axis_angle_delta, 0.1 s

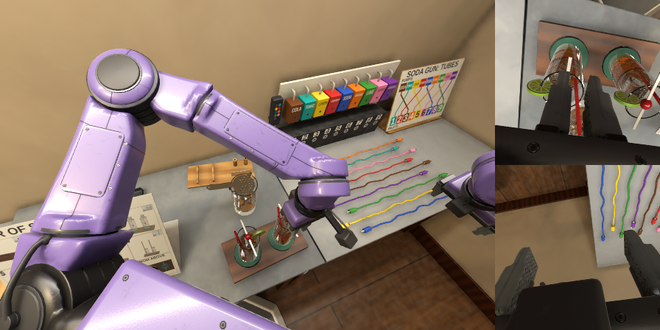R 488 -378 1114, 33 -38 -87, 76 65 0, 94. L 339 -30 1063, 0 0 -100, -68 73 0, 18. Base. Head 20 51. Camera 122 25 1537, 59 22 -78, 34 -94 0

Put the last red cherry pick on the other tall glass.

right position: 0.0 0.1 0.0
left position: 0.0 5.2 3.7; rotation: 0.69 0.72 -0.09 0.1
base: 0.0 0.0 0.0
head: -0.1 0.0
